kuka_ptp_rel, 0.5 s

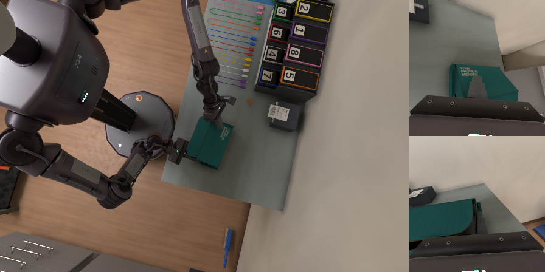R joints 53 16 -140 77 76 -68 74, 511 -96 93, 95 -6 -31, -8 -100 -6, 2. L joints 69 45 -102 96 -21 -15 124, 556 71 155, 46 -47 -75, -15 -88 46, 0. Torso joints 927. Base. Camera 554 -109 1246, -4 10 -99, 94 34 -1

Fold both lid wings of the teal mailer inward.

R: PTP_REL {A1 -0.22, A2 1.58, A3 1.14, A4 2.69, A5 2.10, A6 1.38, A7 -5.44}
R: GRIP(13.4)
L: PTP_REL {A1 -2.22, A2 -4.25, A3 1.09, A4 -6.92, A5 -1.69, A6 8.00, A7 0.72}
